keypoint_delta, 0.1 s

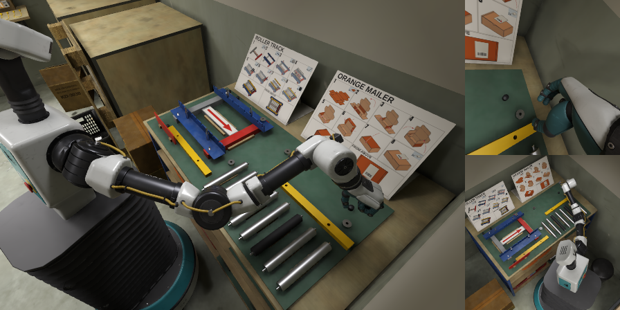R 310 620 366, -1 100 0, 98 1 -19, 35, tips 15 22 124, 23 71 125, 6 72 126, -10 40 66, -22 39 60. Base. Camera 757, -5 73 68, 100 6 0

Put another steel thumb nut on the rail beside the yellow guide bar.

R499500500506500498497499499t500500500i500500500m500500500r500500500l500500500 B500500500
